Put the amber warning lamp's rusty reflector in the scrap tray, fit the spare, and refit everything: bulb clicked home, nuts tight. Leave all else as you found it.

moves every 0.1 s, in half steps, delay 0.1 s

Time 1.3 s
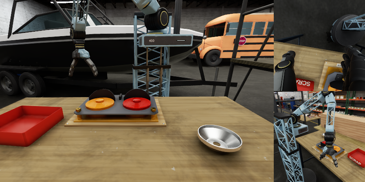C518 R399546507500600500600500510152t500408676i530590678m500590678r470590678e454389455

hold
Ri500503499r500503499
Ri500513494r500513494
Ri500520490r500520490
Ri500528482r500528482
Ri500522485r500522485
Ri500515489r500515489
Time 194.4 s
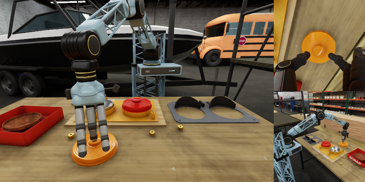C518 R459568355501600499531499405059t500458676i530616665m500540678r470622659e494450455

hold
Rt500499500i500511490m500501500
Rt500488502i500510491m500512501r500503497
Rt500460500m500537500
Rt500438490i500503497m500563490r500500499
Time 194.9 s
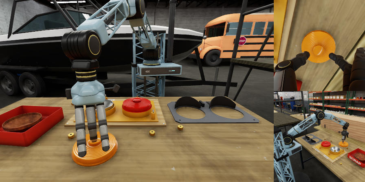C518 R459568356500600499531499405069t500453677i530620661m500546679r470622660e494450455

Rt500437481i500499499m500558487r500497500
Rt500454480m500542483r500498499
Rt500474484m500524486
Ri500500498r500501498
Ri500500499
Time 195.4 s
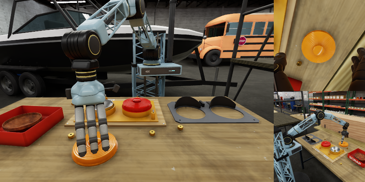C518 R459568356500600499531499405152t500385660i530619661m500615663r470618660e494450455

R500502500t500509507i500498500m500499500r500498501
R501520502t500514511i500495502m500493503r500494503
R499538503t500511510i500492505m500490506r500490506
R499550503t500510508i500491507m500489508r500489508
R500552500t500505504i500489508m500489508r500488508
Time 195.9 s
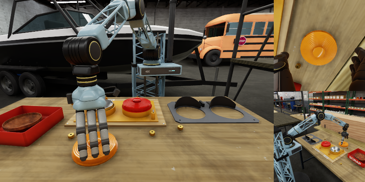C518 R459573356500600499531499405152t500393667i530612664m500610664r470612664e494452454

R500548500t500507504i500489508m500488508r500489508
R500540500t500506504i500493505m500495504r500494504
R501524502t500505503i500494504m500496503r500496503
Ri500494503m500497502r500495503
Rt500504502i500497501m500498501r500498501
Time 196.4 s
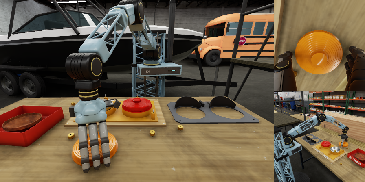C518 R459583356500600499531499405152t500401672i530600673m500600673r470600672e493457452

Rt500509504i500496502m500496502r500496502
Rt500501501i500499501m500498501r500498501
Rt500503502i500496503m500495503r500495503
Rt500504501i500493504m500492504r500493504
Rt500509501i500490503m500490503r500490503
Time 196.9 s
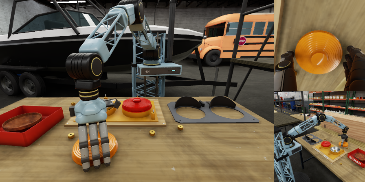C518 R459583356500600499531499405152t500405675i530595676m500595675r470595675e493457452

Rt500510501i500488502m500490502r500490502
Rt500504500i500489501m500490501r500490501
Rt500491497i500490500m500497500r500491500
Rt500484494i500496500m500501501r500495500
Ri500497499m500502500r500496499
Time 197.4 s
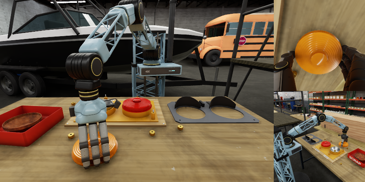C518 R459583356500600499531499405152t500409675i530578679m500584678r470579678e493457452

Rt500511504i500499500m500496501r500499501
Rt500525509i500494502m500489502r500494502
Rt500511504i500499500m500498500r500499500
Rt500503501r500500499
Rt500511503i500493501m500493502r500494501
Rt500522506i500488502m500487503r500489502
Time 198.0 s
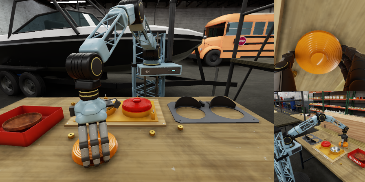C518 R459583356500600499531499405149t500410676i530577678m500583678r470578678e493457452

Rt500527507i500485503m500484504r500486503
Rt500526506i500485502
Rt500527505i500484502m500483503r500485502
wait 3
R499484503
R497466511
R492450537
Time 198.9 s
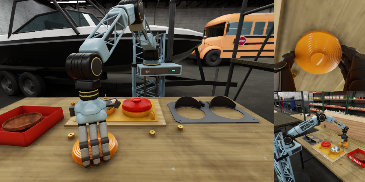C518 R459582356500600499531499405146t500412675i530575679m500581678r470576678e493456452

R489444567
R486440585
R487440594
R483446599
R482454602
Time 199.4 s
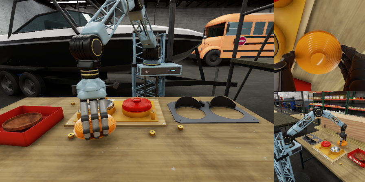C518 R456568373500600498531498405146t500412675i530575679m500581678r470576678e493436465

R482468606
R483480608
R481490612
R481494612
R481500609
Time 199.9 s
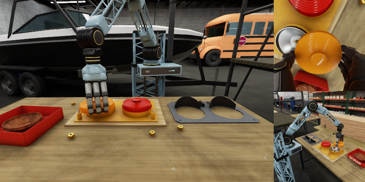C518 R451560402500600498531498405146t500412675i530575679m500581678r470576678e492419484

R484506601
R488518573
R494528541
R498520515
hold
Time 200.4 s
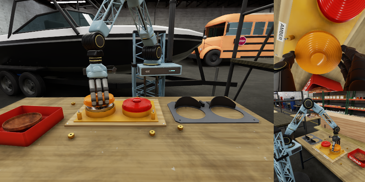C518 R448563424501600498531498405146t500412675i530575679m500581678r470576678e490412494

R500498500
hold
hold
hold
R501502502
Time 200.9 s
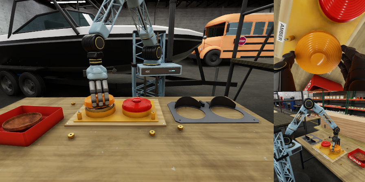C518 R448564424501600499531499405146t500412675i530575679m500581678r470576678e490412494

R502506499
R502510499
R503510501
R501512502
R500512500
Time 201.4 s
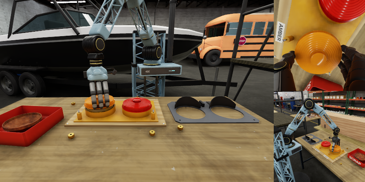C518 R448566424501600499531499405146t500412675i530575679m500581678r470576678e490413493

R500512500
R500510500
R500508500
R500508500
R500510500
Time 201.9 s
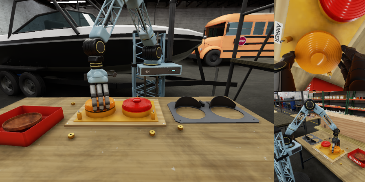C518 R448569424501600499531499405146t500412675i530575679m500581678r470576678e489414491

R500508500
R500504500
hold
hold
R501502502500498500500t500514504i500492501m500491502r500492501
R501502502500496500500t500501500i500499500m500499500r500499500
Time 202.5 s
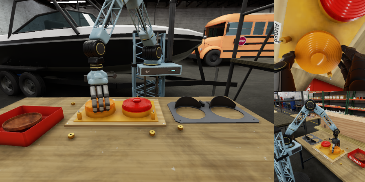C518 R448571424501600499531499405146t500412675i530575679m500581678r470576678e488415491

R500502500500496500500t500499500i500501500m500501500r500501500
R500502500500496500500
R500500500500494500500t500500501i500501501m500501501r500501501
Rt500500501
R502492499t500497500i500504500m500504500r500504500
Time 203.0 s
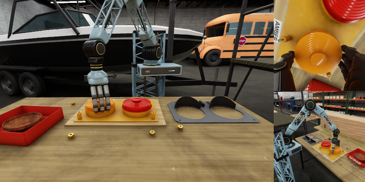C518 R448571424501600499535499407151t500409675i530577679m500584678r470578678e488415491

R502480499500498500500t500496500i500510500m500507499r500509500
R500462500t500493498i500512499m500510497r500512499
R498448501t500493497i500515497m500511496r500514497
R500446500t500496498i500510497m500507497r500509497
R500452500t500499499m500503498
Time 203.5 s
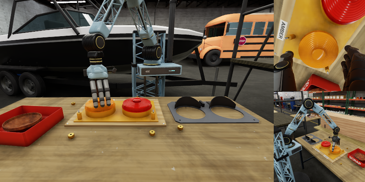C518 R448562424501600499536498407152t500402673i530592677m500595676r470592677e490412495

R500472500m500499500
Rm500499500
Ri500500499
hold
hold
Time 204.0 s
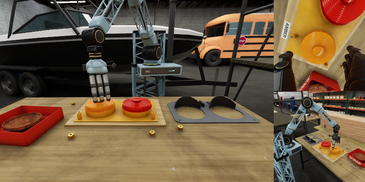C518 R448557424501600499536499407152t500402672i530595675m500596675r470596675e492409498

Rt500501501i500505498m500500501r500505497
Rt500503502i500512494m500498502r500514493
Rt500505503i500522488m500496503r500522487
Rt500505503i500523486m500495503r500519488
Ri500518487r500515489
Rr500510492
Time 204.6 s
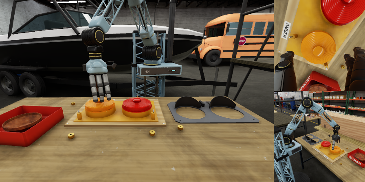C518 R448557424501600499536499407152t500405675i530616664m500593677r470614665e492409498

Rm500499500
Ri500503497
R505500501t500502500i500502498m500498500
R526500505500502500500t500505500m500495500
R554500508500504500500t500508500m500492500
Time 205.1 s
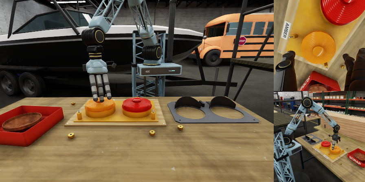C518 R448557424501600499536499407152t500407676i530622659m500590678r470624657e492409498

R583500511500506500500t500510500m500490500
R599500513498508501500t500510499m500490499
R607498515498508501500t500509499m500489499
R609498514499508498500t500507499m500489499
R609500514501508497500t500506500m500489500
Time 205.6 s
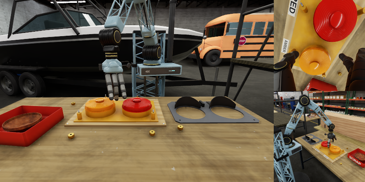C518 R470557427500600498531498405131t500421676i530622659m500575678r470624657e503404501

R607502515501508497500t500506500m500489500
R608502517500508500500t500507500m500489501
R608500517500508500500t500508500m500489501
R607500515499508498500t500509500m500488500
R606502513499508498500t500509500m500489500
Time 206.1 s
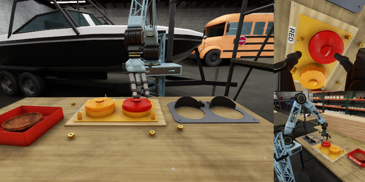C518 R498558431500600497523498403105t500430676i530622659m500559678r470624657e517399505

R607504515499508498500t500509500m500489500
R609506514499508498500t500509500m500490500
R607508515501508497500t500509500m500495500
R607508515501508497500t500509500m500496500
R607508515499508498500t500509500
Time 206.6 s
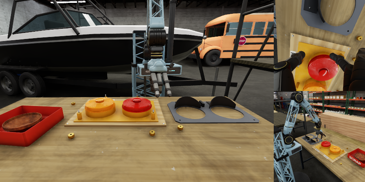C518 R527559435500600496515496401079t500442676i530622659m500544678r470624657e529397507

R608508517500508500500t500509500
R607508515500506500500t500500499m500498500
R607508515499506498500t500505499i500501499m500489498r500498502
R607508515499508498500t500501500i500503497m500499500r500501500
R607508515499508498500t500505500
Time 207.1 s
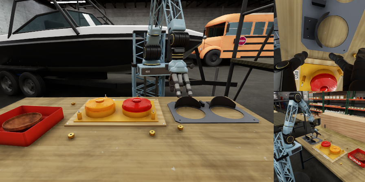C518 R556561439499600496508496400067t500450676i530622660m500540678r470624657e542397507

R607508515499508498500t500502500m500503500
R607508515499508498500t500504500i500505496m500503500
R605508516499508498500
R600508515499508498500i500503497r500502498
R579504511
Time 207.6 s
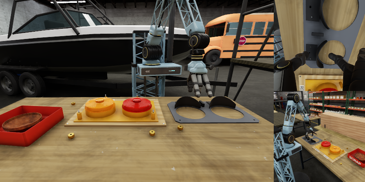C518 R584563443499600495500495400063t500454676i530624658m500541678r470623659e556400507

R556502508501504497500
R528502504
R508502502r500503497
hold
hold
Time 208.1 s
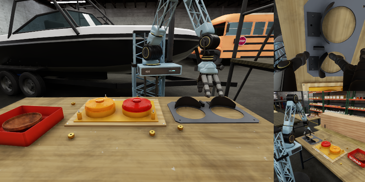C518 R597564445500600495497495400063t500455676i530625657m500541678r470623659e563401507

hold
R500516500500498500500
R499534498
R499544498500498500500
R500544500
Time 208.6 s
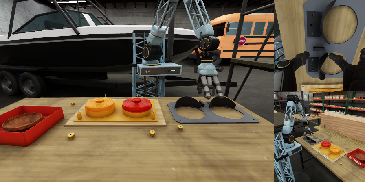C518 R597568444500600495498495400063t500455676i530625657m500541678r470622659e564403504

R501542502
R500542500
R500536500
R498530501
R498516501
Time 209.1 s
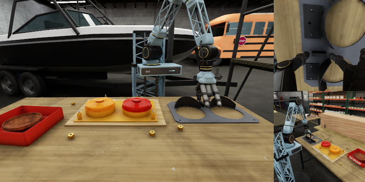C518 R597579444500600495498495400063t500455676i530625657m500541678r470622659e569408497

R500506500
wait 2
Rt500502500m500498500r500502498
Rt500505500m500495500
Rt500509500m500492500
Rt500511500m500489500
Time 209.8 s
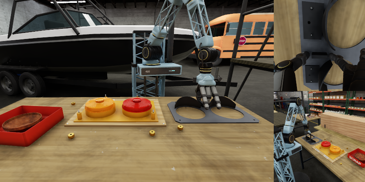C518 R597581445500600495498495400060t500457676i530625657m500540678r470622660e570410495

Rt500503499i500499501m500495499
Rt500513497i500495505m500478494r500500499
Rt500524492i500493506m500461485r500497503
Rt500530489i500493506m500454479r500494505
Ri500492506r500493505
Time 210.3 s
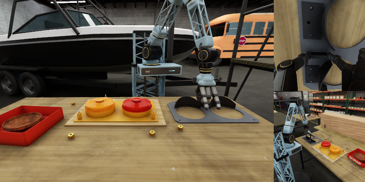C518 R597581444500600495498495400046t500464675i530621660m500534678r470619662e570410495

Rt500532488i500492506m500452478r500493505
Rt500532489i500492506r500494504
Ri500492505r500493505
Ri500492505r500493505
R500496500i500492505
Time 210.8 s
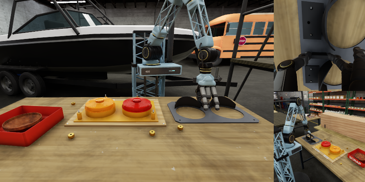C518 R597581445500600495498495400045t500465675i530610668m500533677r470610669e570410495

R500486500i500492505r500500499
R496474500
R484456500
R467444499498500501500
R449430500
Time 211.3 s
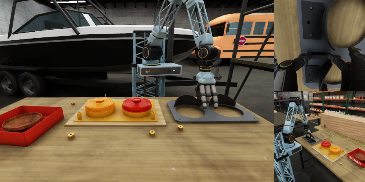C518 R596577445500600496498496400045t500465675i530600675m500534678r470603674e567407498

R436426501
R428428501
R423436500
R416446499
R409460501
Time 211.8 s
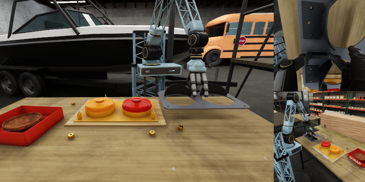C518 R579560445500600495498495400045t500465675i530599675m500534678r470602674e552397511

R405474501
R402484500
R402490500
R402492500
R402494500
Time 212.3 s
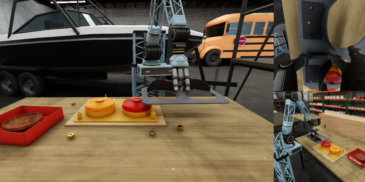C518 R554554445500600496498496400045t500465675i530599675m500534678r470602674e541393518

R401494501
R401496501497502502500
R401496501
R402494500
R402494500
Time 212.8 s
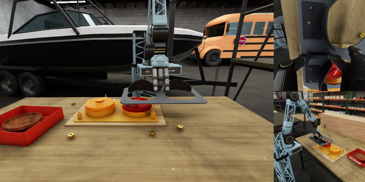C518 R528554445500600495497495400045t500465675i530599675m500534678r470602674e532393519

R401494501
R401494501
R401494501
R402496500
R402496500
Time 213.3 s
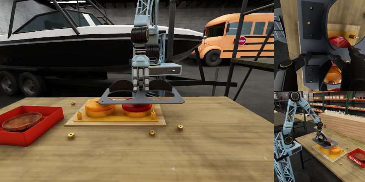C518 R501554446500600495498495400045t500465675i530599675m500534678r470602674e523393517

R403494502
R412494504
R422496502
R444506501
R467516499
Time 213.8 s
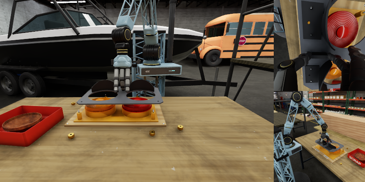C518 R477554446501600495497495400045t500465675i530599675m500534678r470602674e514396513

R486524499
R496524500
R501512502
R503500501
hold
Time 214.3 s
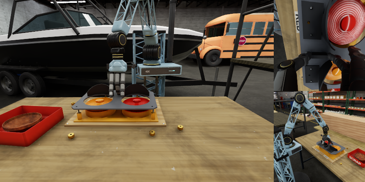C518 R472560446500600495497495400045t500465675i530599675m500534678r470602674e510399508

hold
hold
R504498502496500500500
R507502503
R507502503496500500500
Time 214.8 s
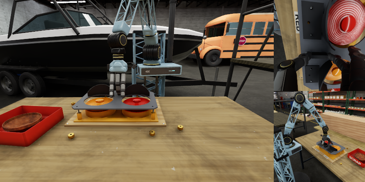C518 R473561446500600494497494400045t500465675i530599675m500534678r470602674e510399508

R505502501
R503504501
R501506502
R500506500
R500504500
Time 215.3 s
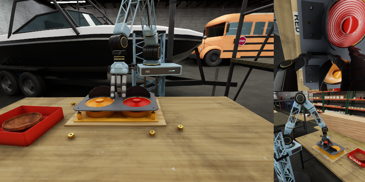C518 R474564446500600493497493400045t500465675i530599675m500534678r470602674e509399507

R500502500
R500504500
R500504500
R501504502
R501504502
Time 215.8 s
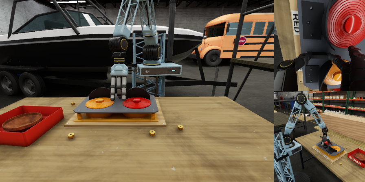C518 R474566446500600493497493400045t500465675i530599675m500534678r470602674e508400505

R501506502
R500506500
hold
hold
hold
hold
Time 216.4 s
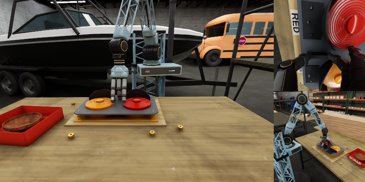C518 R474568446500600493497493400045t500465675i530599675m500534678r470602674e507401504

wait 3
Rt500530489i500500499m500451476r500506496
R500500500500500500500t500517495m500471490r500503498
R500500500500498500500t500502500i500501500m500497500r500501500
R500500500498496501500t500499500i500501500m500501500
R498500501498496501500
R500500500498496501500t500499500
R500500500500494500500m500500499r500499501
